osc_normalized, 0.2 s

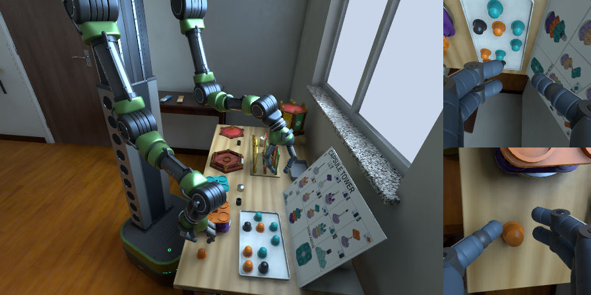R 505 -286 58, 4 28 -96, 81 56 20, 31, tips 0 -24 146, 12 23 147, -12 24 147. L 643 12 221, 23 -44 -87, 89 46 0, 30, tips 0 24 146, 12 -23 146, -12 -23 147. Base. Camera 809 -675 722, -44 73 -53, 85 53 3

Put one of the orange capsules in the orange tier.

[0.017, -0.036, 0.040, -0.121, 0.003, 0.192, 0.51, 0.000, 0.000, 0.000, 0.000, 0.000, 0.000, 0.000, 0.000, 0.000, 0.000, 0.000, 0.000, 0.000, 0.000, 0.000, 0.52, 0.000, 0.000, 0.000, 0.000, 0.000, 0.000, 0.000, 0.000, 0.000, 0.000, 0.000, 0.000]
